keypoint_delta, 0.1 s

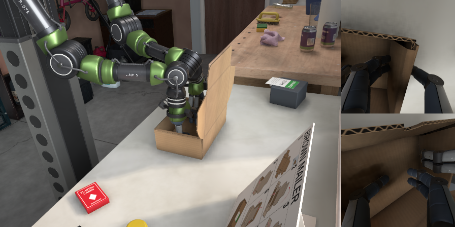R 24 575 911, 30 85 43, 48 -53 70, 39, tips 0 -28 145, 12 28 146, -12 28 146. L 61 580 1029, 0 100 -3, 41 3 91, 25, tips 0 19 143, 12 -23 145, -12 -23 146. Base. Camera 607, -4 49 87, 100 8 0

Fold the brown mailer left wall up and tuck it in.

R498512499486515482512486520t500473502i500500500m500500500 L505504512485500468498497497t500491497i500509498m500511497 B500500500
